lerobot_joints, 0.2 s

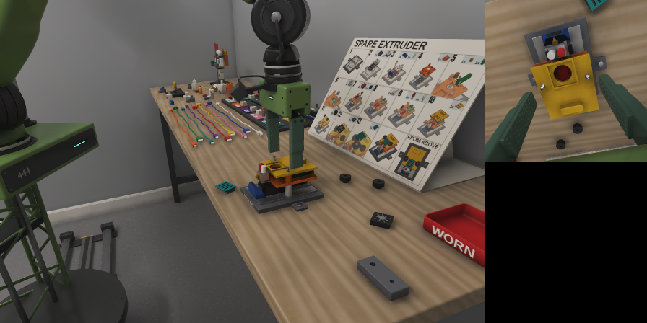R joints 5 38 111 -1 31 -35, 795 -62 85, 0 -1 -100, -52 86 -1, 82. Torso joints 597. Base. Camera 846 -644 317, -21 90 -38, 98 20 -7
{"j1.pos": 4.7, "j2.pos": 37.7, "j3.pos": 110.9, "j4.pos": -0.8, "j5.pos": 31.5, "j6.pos": -35.2, "grip.pos": 79, "t1.pos": 596.8, "forward.pos": 0.0, "left.pos": 0.0, "turn_left.pos": 0.0}

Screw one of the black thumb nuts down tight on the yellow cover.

{"j1.pos": 4.4, "j2.pos": 37.3, "j3.pos": 108.7, "j4.pos": -0.7, "j5.pos": 33.9, "j6.pos": -40.1, "grip.pos": 41, "t1.pos": 596.6, "forward.pos": 0.0, "left.pos": 0.0, "turn_left.pos": 0.0}
